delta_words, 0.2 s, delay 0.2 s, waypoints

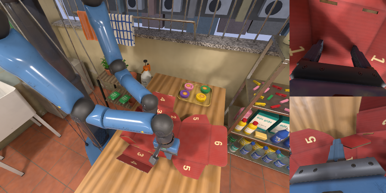R 81 598 220, 18 98 -8, -90 20 40, 0. L 3 659 394, 0 100 0, 91 0 -41, 79. Base. Camera 1574, -3 71 70, 100 5 0

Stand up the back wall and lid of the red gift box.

R left 28 up 12 away 13 tipnear 1 tipright 3 open 1 L down 11 away 1 tipaway 0 open 1 B499500500
